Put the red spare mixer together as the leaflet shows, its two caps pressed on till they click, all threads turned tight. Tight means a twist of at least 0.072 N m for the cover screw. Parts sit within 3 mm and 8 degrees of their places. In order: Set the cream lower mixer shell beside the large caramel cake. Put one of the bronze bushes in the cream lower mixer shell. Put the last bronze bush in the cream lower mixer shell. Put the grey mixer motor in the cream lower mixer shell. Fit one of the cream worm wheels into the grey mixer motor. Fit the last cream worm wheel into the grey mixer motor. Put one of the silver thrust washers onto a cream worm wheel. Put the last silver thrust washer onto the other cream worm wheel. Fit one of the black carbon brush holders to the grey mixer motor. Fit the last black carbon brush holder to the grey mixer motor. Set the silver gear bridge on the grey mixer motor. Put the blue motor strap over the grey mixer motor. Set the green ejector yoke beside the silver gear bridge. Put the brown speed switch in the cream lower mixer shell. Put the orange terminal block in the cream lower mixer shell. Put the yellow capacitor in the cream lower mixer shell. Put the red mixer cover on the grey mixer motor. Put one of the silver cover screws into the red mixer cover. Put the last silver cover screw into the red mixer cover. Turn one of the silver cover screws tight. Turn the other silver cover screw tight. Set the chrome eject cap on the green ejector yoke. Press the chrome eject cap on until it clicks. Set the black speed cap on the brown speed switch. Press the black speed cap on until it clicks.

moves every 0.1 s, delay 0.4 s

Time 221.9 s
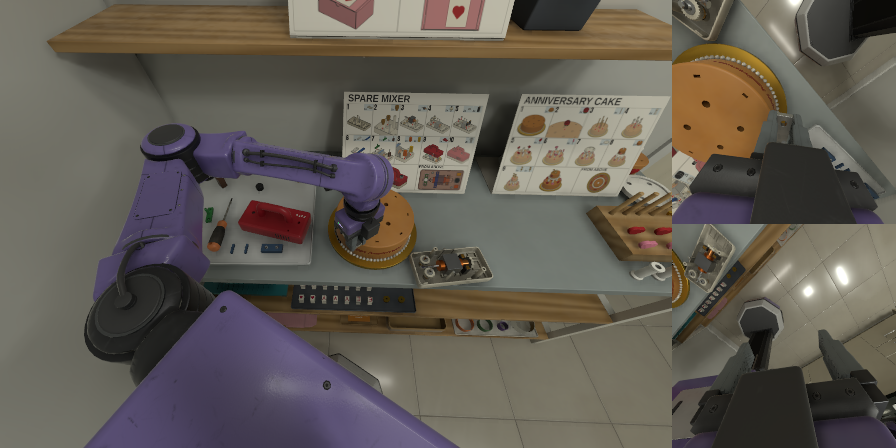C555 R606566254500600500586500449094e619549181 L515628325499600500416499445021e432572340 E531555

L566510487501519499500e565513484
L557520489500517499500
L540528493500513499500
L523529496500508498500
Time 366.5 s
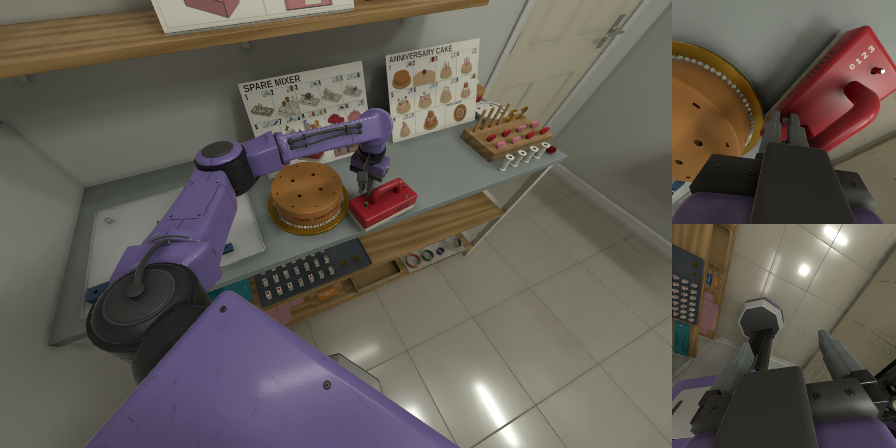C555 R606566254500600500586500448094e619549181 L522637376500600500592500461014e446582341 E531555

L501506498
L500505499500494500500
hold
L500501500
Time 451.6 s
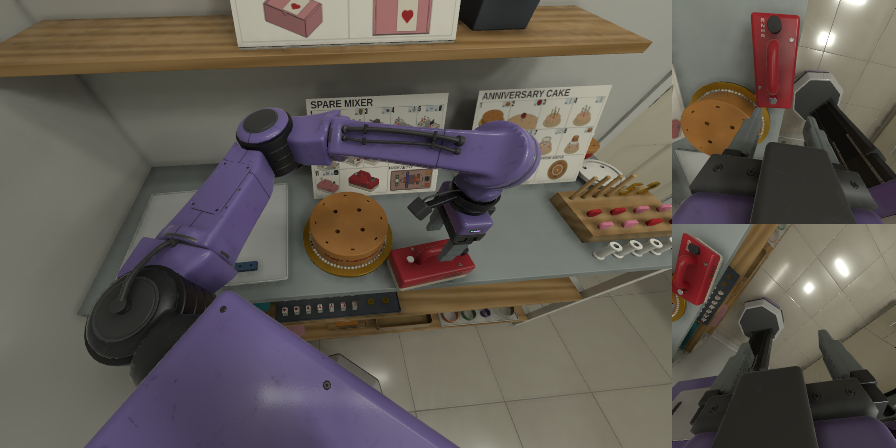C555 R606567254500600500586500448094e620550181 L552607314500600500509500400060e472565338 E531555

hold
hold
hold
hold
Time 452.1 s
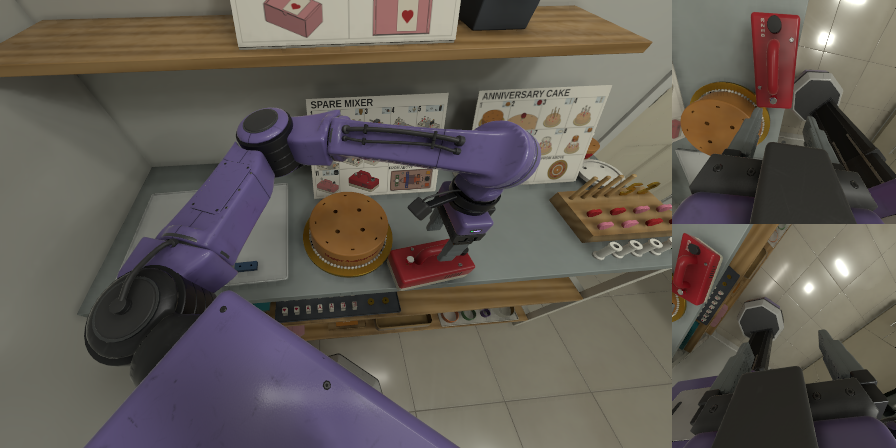C555 R606567254500600500586500448094e620550181 L552607314500600500509500400060e472565338 E531555

done
